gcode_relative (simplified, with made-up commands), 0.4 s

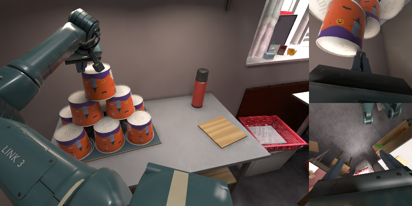R 317 -269 1005, 0 0 -100, 0 100 0, 110. L 478 630 1015, 34 53 -77, -79 61 8, 4. Base. Camera 7 215 1259, 79 23 -57, 28 -96 0

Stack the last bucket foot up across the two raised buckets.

T2 G91 G1 X-12.2 Y-18.9 Z26.6 A0.0 B0.0 C0.0 S7.0
